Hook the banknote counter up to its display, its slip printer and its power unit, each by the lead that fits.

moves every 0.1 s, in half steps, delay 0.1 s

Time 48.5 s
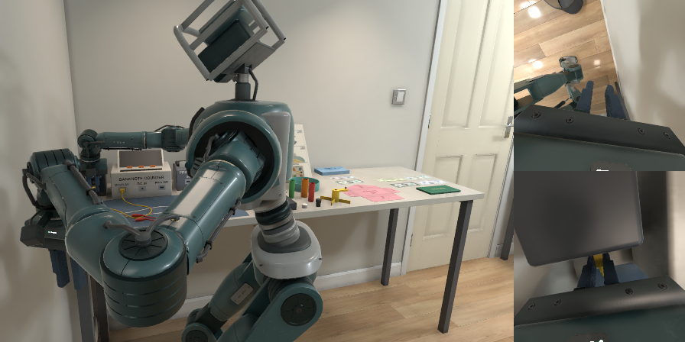C514 R344608576491597525594500533014e423553571 L419592390501600505402501519023e470552336

R494500516
R494500516
R493500519
R492502523
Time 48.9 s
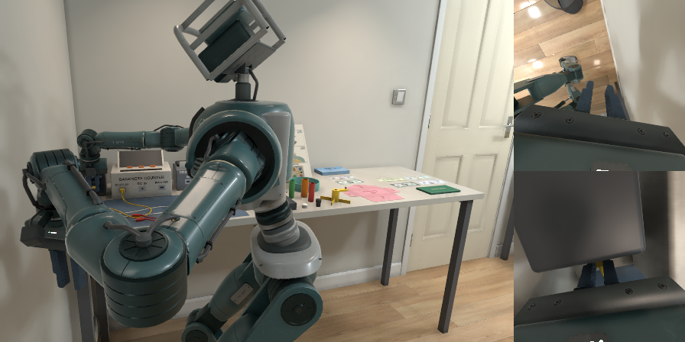C514 R343608578492597524594499533014e422553570 L419592390501600505402500519023e470552336

R491502526
R490502530
R491500528
R499502502500500500500
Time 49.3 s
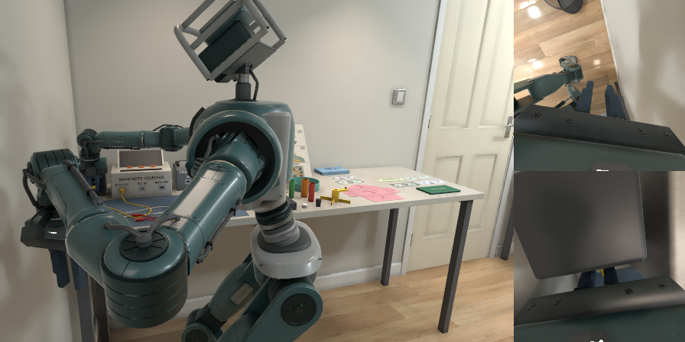C514 R343608579493597524594499533014e421553569 L419592390501600505402500519023e470552336

R499502502502500501500
hold
hold
hold
